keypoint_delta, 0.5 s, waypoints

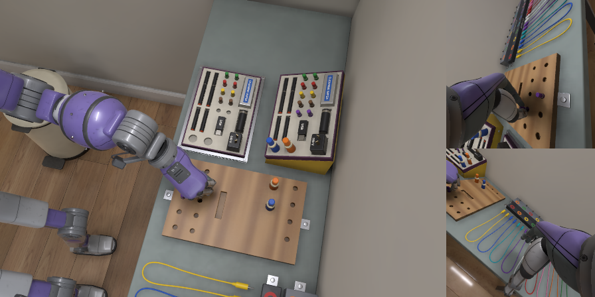R -215 785 -58, -10 99 0, 99 10 -7, 96, tips 15 -12 123, 21 106 124, 4 106 125, -13 107 122. L -62 893 274, 34 91 24, -58 0 82, 0, tips 15 -37 124, 16 -57 126, 7 -43 73, -10 -40 65. Base. Camera 914, -1 93 37, 100 2 0

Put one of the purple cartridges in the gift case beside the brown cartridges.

R500500500 L541464591469511489477511484t501494498i501505498m500500496r500499496
